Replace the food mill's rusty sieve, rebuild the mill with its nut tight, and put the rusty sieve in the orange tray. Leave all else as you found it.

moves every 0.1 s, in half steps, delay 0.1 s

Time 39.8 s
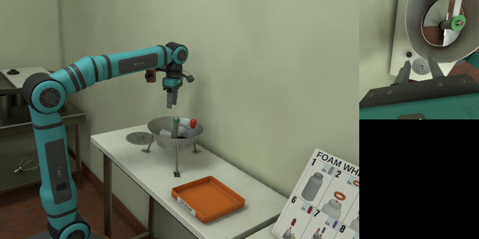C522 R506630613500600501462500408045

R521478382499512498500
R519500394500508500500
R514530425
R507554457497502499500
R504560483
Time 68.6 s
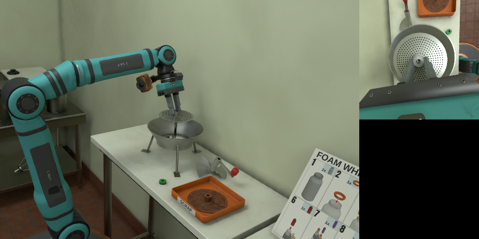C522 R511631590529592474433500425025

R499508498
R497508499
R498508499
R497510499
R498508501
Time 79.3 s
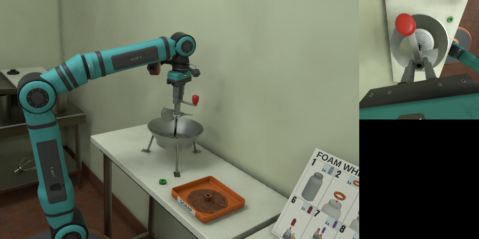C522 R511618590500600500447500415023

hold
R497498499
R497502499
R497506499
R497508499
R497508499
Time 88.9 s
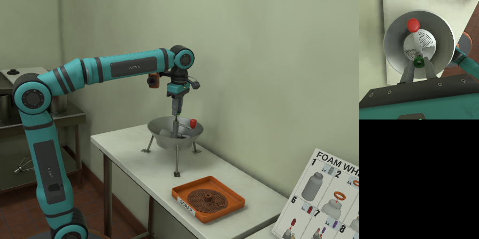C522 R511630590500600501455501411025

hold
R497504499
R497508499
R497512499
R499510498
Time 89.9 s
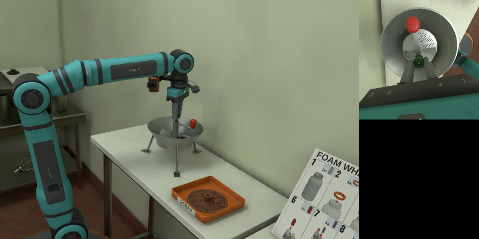C522 R511635590500600501455500411025

R497512499
R497512499
R497510499
R498506501
hold
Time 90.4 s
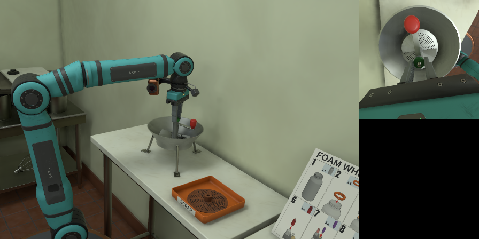C522 R511638590500600501455500411025

hold
hold
R499498498500500500523
hold
hold
R497498499
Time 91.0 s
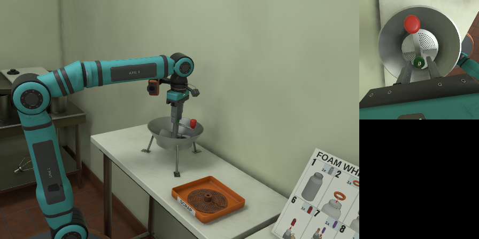C522 R511638590500600500455500411048

R497488499
R497468499
R496448506
R494440516
R489448545500496500500
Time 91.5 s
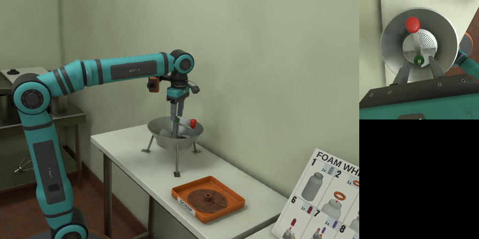C522 R511633590500600501455500411048

R483466579500494500500
R477492609500490500500
R473516621500488500500
R473538621500484500500
R473556615500484500500
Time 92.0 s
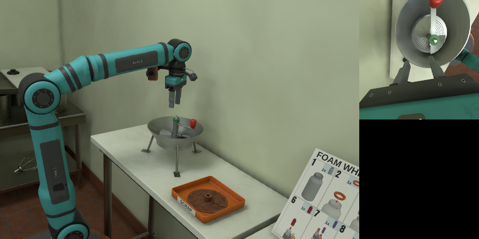C522 R507628611500600500460500408048

R476572604502484499500
R478588592503484501500
R481600577503484501500
R485612563501484502500
R490618547502486499500
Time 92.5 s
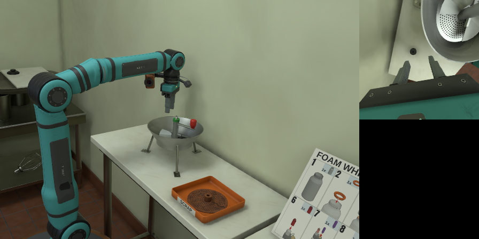C522 R503645631500600499471499404048

R493622533502488499500
R494610518502492500500
R496588507
R498556500
R498526498
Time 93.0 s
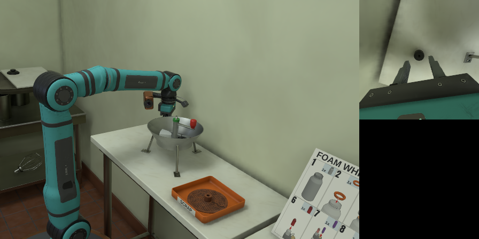C522 R501671639500600500479500402048

hold
hold
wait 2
R500512498
R498528498500498500500
R498538498
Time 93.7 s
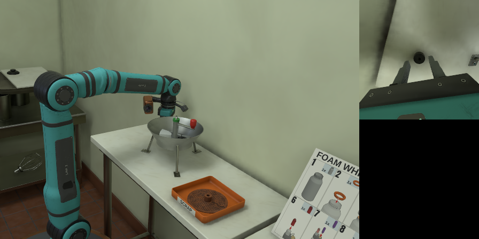C522 R501675639500600500479500402048

R498534498
R500522498
hold
hold
R498496498500500500465
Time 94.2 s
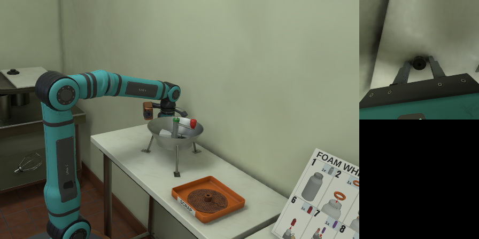C522 R501682639500600500480500402048

hold
hold
hold
R500494498
R500478498
R499456496
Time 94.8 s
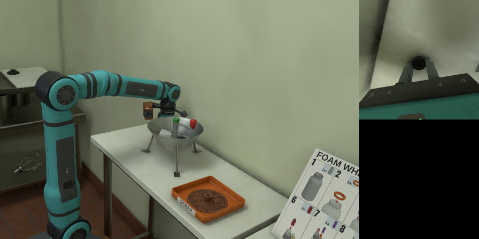C522 R501682639500600500480500402031

R499422494
R500396490500496500500
R503378483500494500500
R503374473500490500500
R507376458500488500500
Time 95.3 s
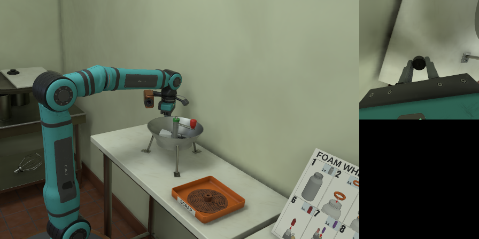C522 R501664638500600500482500402031

R509382442500488500500
R513394426500488500500
R515406414500488500500
R518420400500488498500
R521430393498490498500
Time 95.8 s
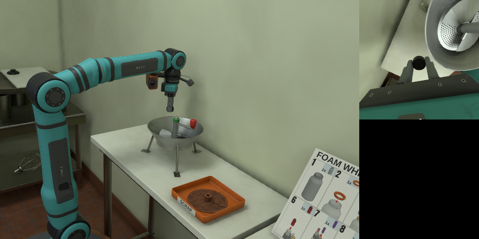C522 R504639625499600500491500400031

R522442385498490498500
R522452383498490500500
R521472385498490500500
R519492396
R514516426498496498500
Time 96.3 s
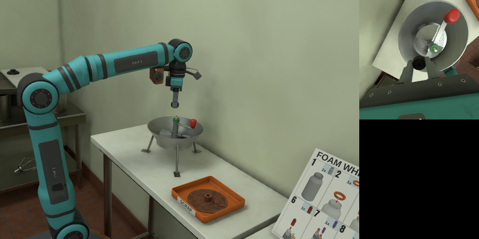C522 R509626600499600501500501400031

R506530458
R503526484
hold
hold
R498500500
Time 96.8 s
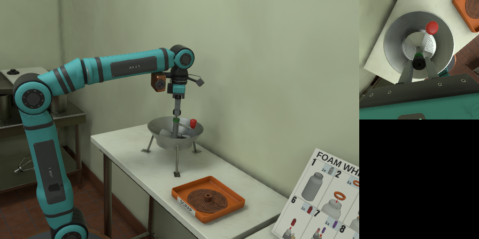C522 R511630590500600500502500400031

hold
hold
hold
R498500498
R498504498
R498508498
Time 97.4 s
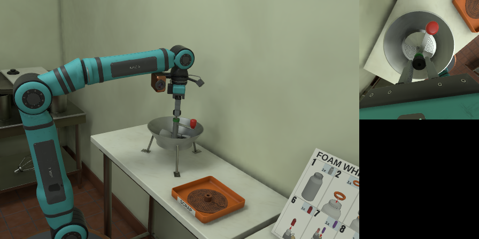C522 R511631590500600500502500400031

R496510500
R496512500
R498512500
R498510500
hold
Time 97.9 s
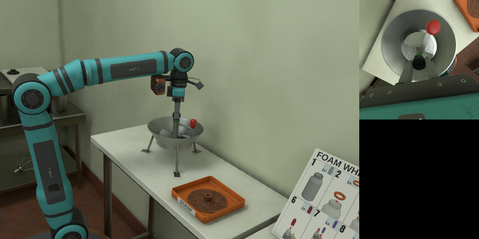C522 R511633590500600500502500400031

hold
R498498498500536500500
R498498498500572500500
R498498498500604500500
R500498498502618500500
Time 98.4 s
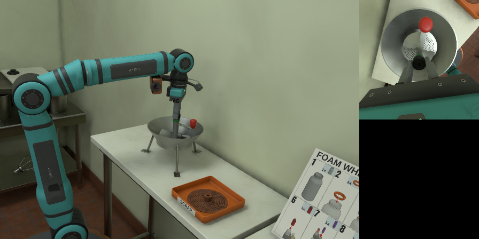C522 R511634590500600500474500403031

R499498498502624499500
R499498498500626500500
R499498499500626500500
R498500499500628500500
R499500497500628500500
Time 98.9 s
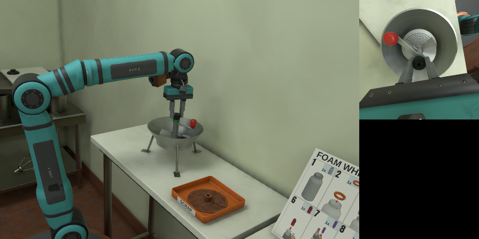C522 R511634590500600500402500478031

R498500498500628498500
R500500498500626500500
R500500498500626500500
R499500498500628500500
R499500498500628500500
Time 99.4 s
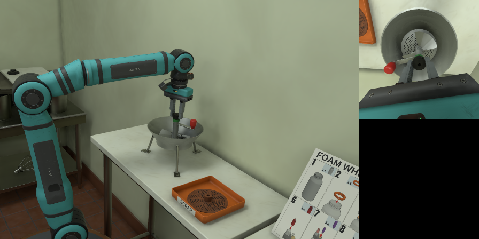C522 R511634590500600500423500564031

R499500499500628500500
R499500497500626500500
R499500497500626500500
R498500498500626500500
R500500498500628500500
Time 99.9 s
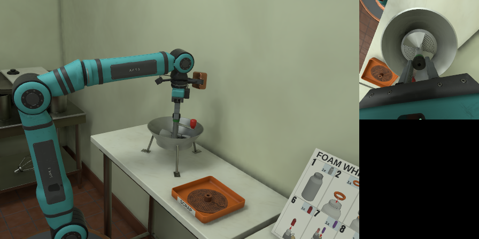C522 R511634590500600500523500597031

R499500498500628500500
R499500498500628500500
R499500498500626500500
R498500499500626500500
R499500497500628500500
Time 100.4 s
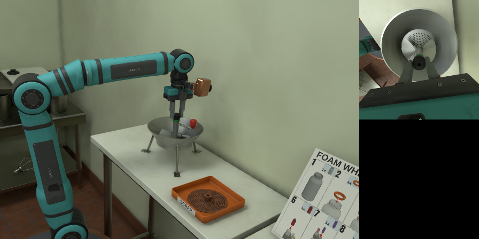C522 R511634590500600500595500531031

R499500497500628500500
R498500498500626500500
R500500498500616500500
R499500498500602500500
R499500498500566500500
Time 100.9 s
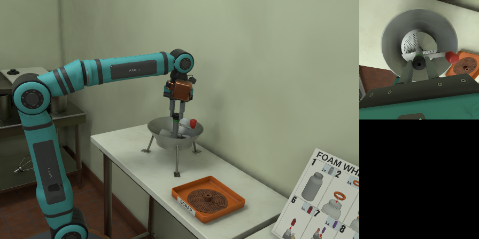C522 R511634590500600500581500441031

hold
hold
hold
R499498499500500500500
hold
hold
hold
R499498499500500500500
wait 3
R499498499500494500510
R499498499500464500500
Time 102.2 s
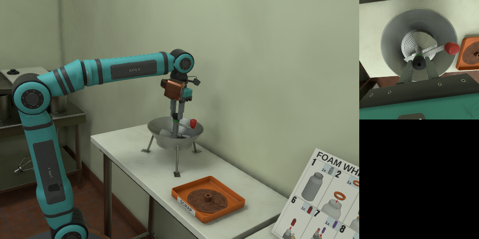C522 R511634590500600500572500430031

R499498499500430500500
R499498498500398500500
R497498499499380498500
R497498499499372498500
R498498498500368498500
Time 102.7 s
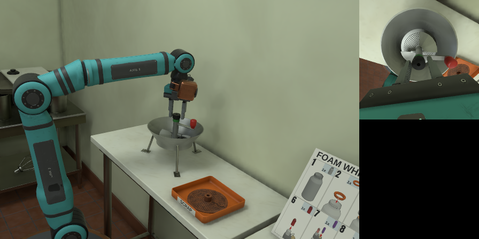C522 R511634590500600500599500490041

R498498498500368500500
R498498500500370500500
R498498499500370500500
R498498499501370498500
R499498498502370499500
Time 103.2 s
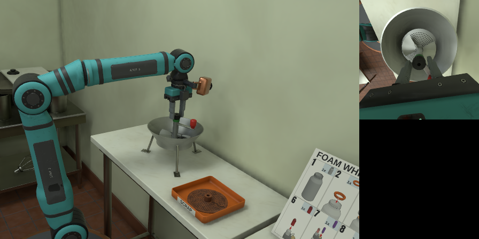C522 R511634590500600499559501581041

R497498499502370499500
R498498499500370500500
R498498498500368500500
R498498500500368500500
R498496499502370501500
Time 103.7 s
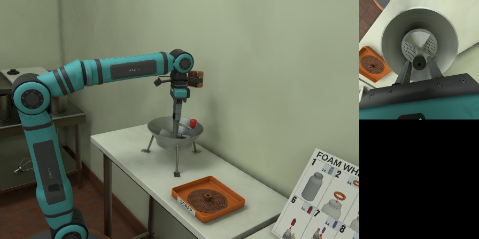C522 R511634590501600499469501595041

R498496499502370501500
R499498499501370501500
R497498499500368500500
R497498499500370500500
R498498500498370500500
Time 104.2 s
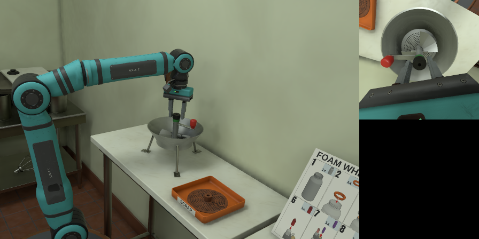C522 R511634590500600501401500511041

R498498500498370500500
R498498500500368502500
R498496499499370502500
R498498499500380500500
R499498498500398500500
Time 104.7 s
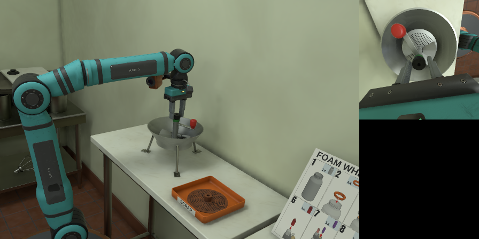C522 R511634590500600500440500420041

R497498499500436500500
R497498499498470501500
hold
R498498499500500500472
hold
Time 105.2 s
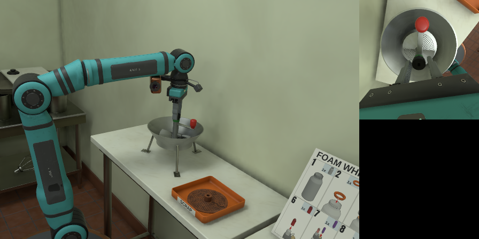C522 R511634590499600500475500403041

hold
hold
R498498498500506498500
R498498498500536500500
R498498499500570500500
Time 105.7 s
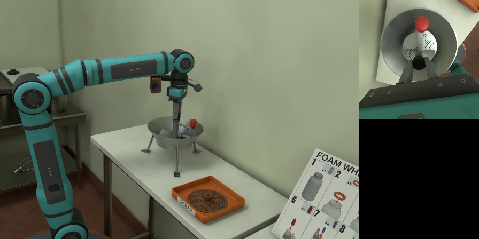C522 R511634590500600500468500405029

R499498498500602500500
R499498498500620500500
R499498498500628500500
R499498499500630500500
R498498499500630500500
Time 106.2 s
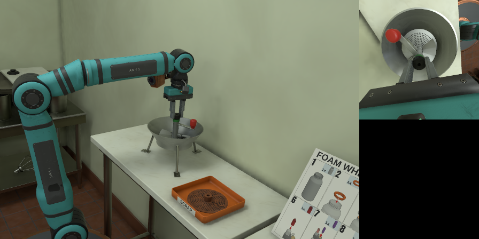C522 R511634590500600500409500458029

R499498497500632500500
R498498498500632500500
R500498498500630500500
R499498498500630500500
R499498498500630500500
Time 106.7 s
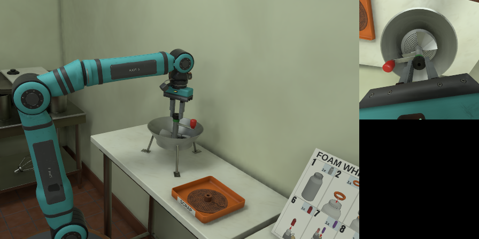C522 R511634590500600500418500557029

R499498498500632500500
R498498499500630500500
R499498497500630500500
R499498498500630500500
R500498498500632500500
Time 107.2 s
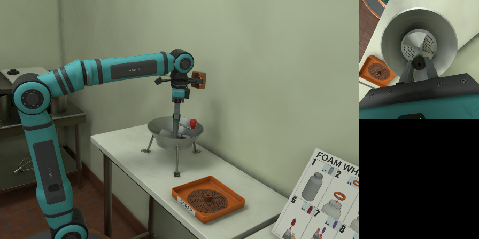C522 R511634590500600500518500598029

R500498498500632500500
R499498498499632498500
R499498498499630498500
R500498497499630499500
R499498497500630500500
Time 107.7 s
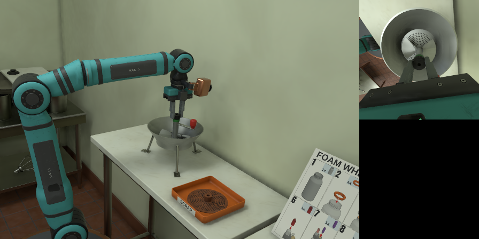C522 R511634590500600500594500533029

R499498497500632500500
R498498498500630500500
R500498498500620500500
R499498498500602500500
R499498498500566500500
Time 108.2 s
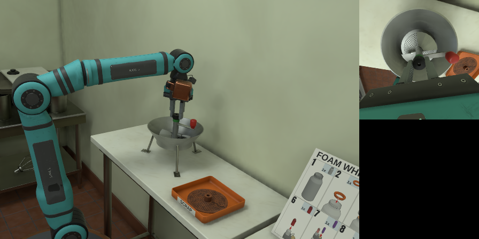C522 R511634590500600500580500441029

hold
hold
hold
R499498499500464500512
R499498499500428500500
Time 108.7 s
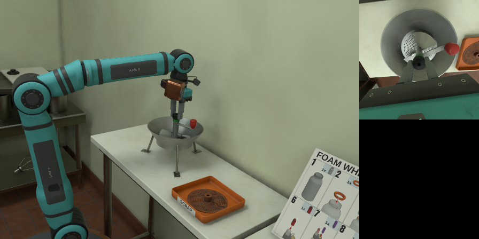C522 R511634590500600500572500431029

R499498499500394500500
R499498498499380498500
R497498499499372498500
R498498498500370498500
R498498498500368500500
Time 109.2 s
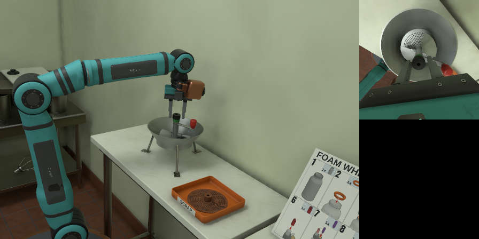C522 R511634590500600500599500511041

R498498500500368500500
R498498499501370498500
R497498500501370498500
R497498497502370499500
R497498499500370500500
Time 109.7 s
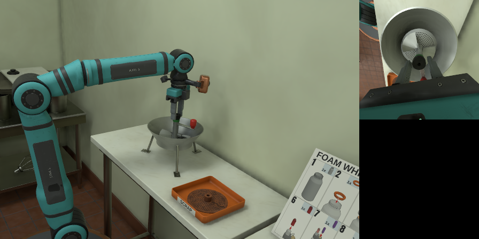C522 R511634590500600499531500595041

R498498499500370500500
R498498500500368500500
R498498498502368500500
R498498499502370501500
R498498499502370501500
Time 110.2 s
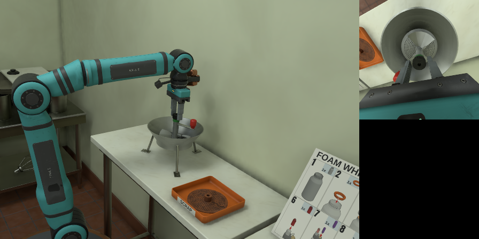C522 R511634590501600500441500581041

R497498500500370500500
R499498498500370500500
R497498499500370500500
R498498498500370500500
R498498500498368500500
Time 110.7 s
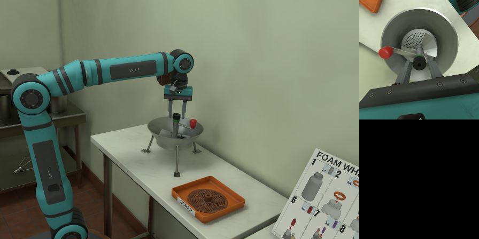C522 R511634590500600501402500480041

R498498500498368500500
R498498499499372502500
R498498499499382502500
R499498499500398500500
R497498499499434498500
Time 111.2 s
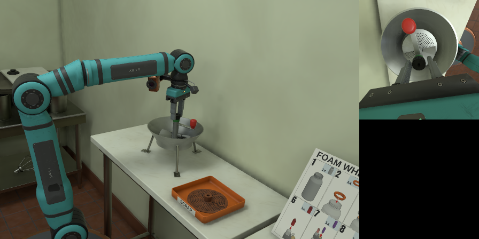C522 R511634590500600500454500411041

R497498499500470500500
hold
R500498500500500500472
hold
hold
